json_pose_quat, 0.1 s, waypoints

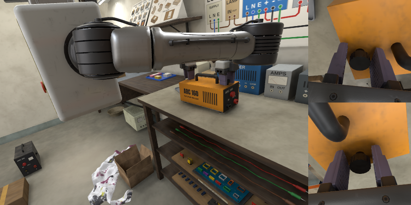R 612 -139 145, 0 1 -100, 99 -14 0, 36. L 598 97 146, 0 -1 -100, -31 -95 1, 36. Base. Camera -65 -604 395, 46 81 -37, 83 -54 -16
{"right": {"position": [0.612, -0.139, 0.145], "rotation": [0.004, -0.754, -0.657, -0.001], "gripper": 0.036}, "left": {"position": [0.598, 0.097, 0.146], "rotation": [0.003, 0.988, -0.156, 0.001], "gripper": 0.036}, "base": [0.000, 0.000, 0.000]}

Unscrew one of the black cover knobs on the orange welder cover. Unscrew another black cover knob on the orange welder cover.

{"right": {"position": [0.612, -0.139, 0.144], "rotation": [0.001, -0.767, -0.641, -0.002], "gripper": 0.000}, "left": {"position": [0.599, 0.097, 0.145], "rotation": [0.002, 0.984, -0.177, 0.001], "gripper": 0.000}}
